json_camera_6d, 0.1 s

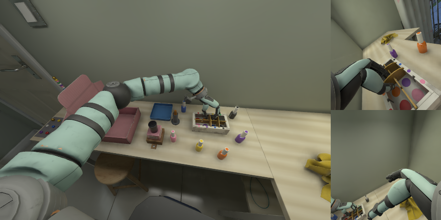R 315 -19 79, -32 -3 95, 89 -36 28, 81, tips 13 -10 103, 18 89 104, 3 90 105. L 208 34 518, 10 82 56, -96 -7 28, 14, tips 13 -26 105, 18 -53 106, 3 -51 105. Base. Head 19 36. Camera 473, -8 -66 -75
{"right": {"position": [0.315, -0.019, 0.079], "rotation": [-0.334, -0.932, -0.144, 0.888, -0.362, 0.282], "gripper": 0.081, "thumb": [0.013, -0.010, 0.103], "index": [0.018, 0.089, 0.104], "middle": [0.003, 0.090, 0.105]}, "left": {"position": [0.208, 0.034, 0.518], "rotation": [-0.271, 0.565, -0.779, -0.957, -0.072, 0.281], "gripper": 0.014, "thumb": [0.013, -0.026, 0.105], "index": [0.018, -0.053, 0.106], "middle": [0.003, -0.051, 0.105]}, "base": [0.000, 0.000, 0.000], "head": [0.340, 0.630]}

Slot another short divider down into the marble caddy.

{"right": {"position": [0.315, -0.019, 0.080], "rotation": [-0.333, -0.932, -0.144, 0.889, -0.361, 0.283], "gripper": 0.081, "thumb": [0.013, -0.010, 0.103], "index": [0.018, 0.089, 0.104], "middle": [0.003, 0.090, 0.105]}, "left": {"position": [0.207, 0.021, 0.504], "rotation": [-0.271, 0.565, -0.780, -0.957, -0.073, 0.280], "gripper": 0.016, "thumb": [0.013, -0.025, 0.105], "index": [0.018, -0.053, 0.106], "middle": [0.003, -0.055, 0.107]}, "base": [0.000, 0.000, 0.000], "head": [0.338, 0.628]}
